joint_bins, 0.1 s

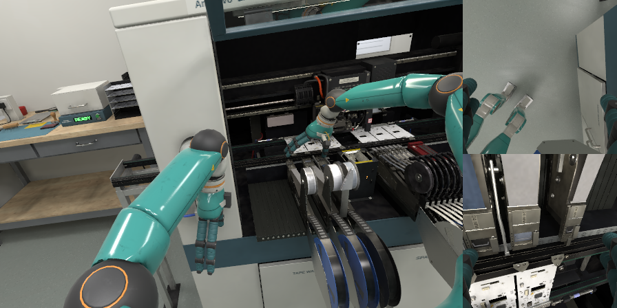R joints -14 129 15 70 -40 48 116, 585 -562 79, 43 2 -90, 59 75 30, 126, tips 0 -76 145, 12 74 147, -12 74 147. L joints 133 27 -78 68 -79 102 13, 532 -40 117, 3 15 -99, 55 -83 -11, 126, tips 0 75 146, 12 -74 147, -12 -74 147. Torso joints 367. Camera 164 206 574, 64 -60 -48, -73 -67 -14

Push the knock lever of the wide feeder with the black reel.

125 128 129 128 129 126 127 255 128 128 128 128 128 128 128 128 128 128 127 128 127 128 128 128 255 128 128 128 128 128 128 128 128 128 128
